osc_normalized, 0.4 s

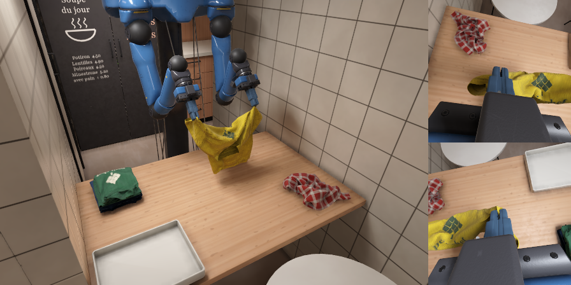R 517 -142 368, 67 0 -75, 1 -100 0, 3. L 515 147 370, 67 0 -74, 1 -100 0, 2. Base. Camera 1389 -536 829, -75 41 -52, 48 88 1

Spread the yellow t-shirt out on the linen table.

[0.000, 0.000, 0.000, 0.000, 0.000, 0.000, 0.99, 0.000, 0.000, 0.000, 0.000, 0.000, 0.000, 0.97, 0.000, 0.000, 0.000]
